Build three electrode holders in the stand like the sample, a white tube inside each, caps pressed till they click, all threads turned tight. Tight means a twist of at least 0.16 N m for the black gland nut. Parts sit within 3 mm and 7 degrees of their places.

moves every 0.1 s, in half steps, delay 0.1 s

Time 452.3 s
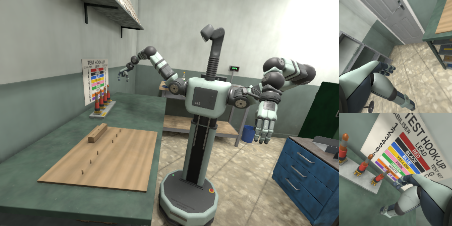C520 R403556592500600499402500518060t512503605i520575605m505575605r492534555e466495539 L582553373500600499541501591081t513510603i518411604m503411605r489410602e650501430

hold
hold
hold
hold
hold
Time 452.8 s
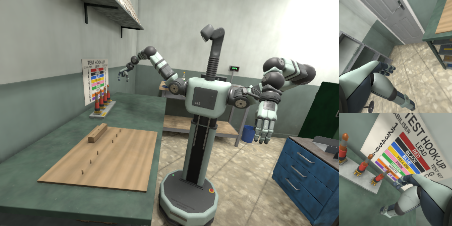C520 R403556592500600499402500518060t512503605i520575605m505575605r492534555e466495539 L582553373500600499541501591081t513510603i518411604m503411605r489410602e650501430

hold
hold
hold
hold
hold
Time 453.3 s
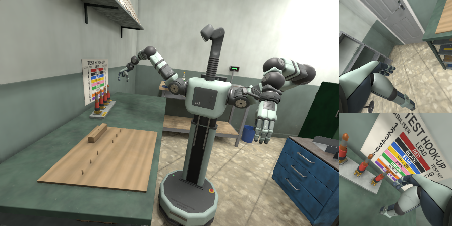C520 R403556592500600499402500518060t512503605i520575605m505575605r492534555e466495539 L582553373500600499541501591081t513510603i518411604m503411605r489410602e650501430

done
